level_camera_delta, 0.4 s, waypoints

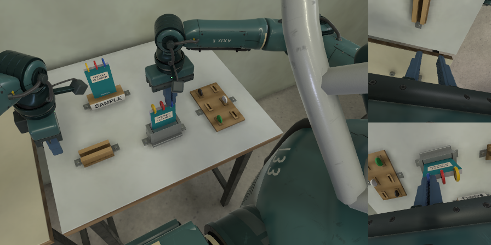R -29 538 469, -1 100 -1, -89 -2 -45, 4. L -283 507 308, -10 99 -4, 45 1 -89, 30. Base. Camera 1492, 1 81 59, 100 -2 0

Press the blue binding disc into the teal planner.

R500493500500500500496 L499500501500500500500 B500500500
